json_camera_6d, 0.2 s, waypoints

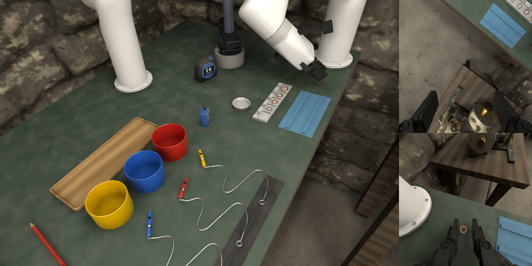R 340 -183 766, 78 56 28, -25 69 -68, 23. L 442 -141 440, -6 77 64, -5 -64 77, 89. Camera 470, -9 -72 -69
{"right": {"position": [0.340, -0.183, 0.766], "rotation": [0.572, -0.466, -0.675, -0.248, 0.686, -0.684], "gripper": 0.023}, "left": {"position": [0.442, -0.141, 0.440], "rotation": [-0.997, -0.016, -0.074, -0.047, -0.639, 0.768], "gripper": 0.089}}

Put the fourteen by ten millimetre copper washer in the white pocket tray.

{"right": {"position": [0.345, -0.182, 0.771], "rotation": [0.568, -0.474, -0.673, -0.234, 0.690, -0.684], "gripper": 0.023}, "left": {"position": [0.442, -0.141, 0.440], "rotation": [-0.997, -0.017, -0.075, -0.047, -0.639, 0.768], "gripper": 0.089}}
